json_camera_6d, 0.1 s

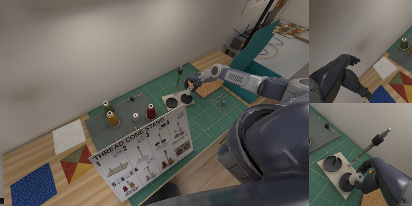R 220 -89 823, -1 58 81, -62 -65 45, 23, tips 15 26 124, 24 64 125, 6 64 125, -11 43 56, -22 42 51. L -509 84 388, 0 58 81, 39 75 -54, 96, tips 15 12 123, 21 -106 124, 4 -106 125, -13 -107 122, -28 -104 102. Base. Head -23 54. Camera 736, 0 -58 -81
{"right": {"position": [0.220, -0.089, 0.823], "rotation": [-0.788, 0.494, -0.366, -0.615, -0.645, 0.453], "gripper": 0.023, "thumb": [0.015, 0.026, 0.124], "index": [0.024, 0.064, 0.125], "middle": [0.006, 0.064, 0.125], "ring": [-0.011, 0.043, 0.056], "little": [-0.022, 0.042, 0.051]}, "left": {"position": [-0.509, 0.084, 0.388], "rotation": [0.922, -0.316, 0.225, 0.388, 0.748, -0.539], "gripper": 0.096, "thumb": [0.015, 0.012, 0.123], "index": [0.021, -0.106, 0.124], "middle": [0.004, -0.106, 0.125], "ring": [-0.013, -0.107, 0.122], "little": [-0.028, -0.104, 0.102]}, "base": [0.000, 0.000, 0.000], "head": [-0.399, 0.948]}

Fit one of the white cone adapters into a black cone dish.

{"right": {"position": [0.219, -0.079, 0.836], "rotation": [-0.788, 0.494, -0.366, -0.615, -0.645, 0.453], "gripper": 0.009, "thumb": [0.017, 0.040, 0.121], "index": [0.022, 0.053, 0.122], "middle": [0.006, 0.060, 0.123], "ring": [-0.011, 0.044, 0.055], "little": [-0.022, 0.042, 0.051]}, "left": {"position": [-0.509, 0.084, 0.388], "rotation": [0.922, -0.316, 0.225, 0.388, 0.748, -0.538], "gripper": 0.096, "thumb": [0.015, 0.012, 0.123], "index": [0.021, -0.106, 0.124], "middle": [0.004, -0.106, 0.125], "ring": [-0.013, -0.107, 0.122], "little": [-0.028, -0.104, 0.102]}, "base": [0.000, 0.000, 0.000], "head": [-0.396, 0.947]}
